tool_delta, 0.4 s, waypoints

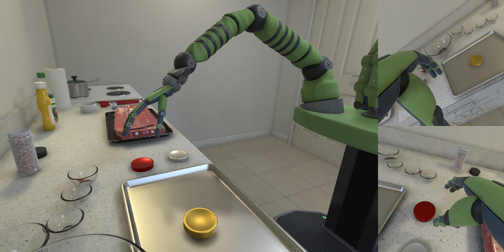R -93 245 641, 8 94 -33, -96 -2 -29, 82, tips 17 48 147, 26 142 130, 5 149 137. L 294 57 295, 0 100 0, 92 0 39, 118, tips 15 27 141, 23 -110 144, 6 -110 144. Camera 1243, 0 33 94, 100 -1 0

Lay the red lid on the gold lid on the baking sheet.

R525506540499500500498t501502500i500500500m500500500
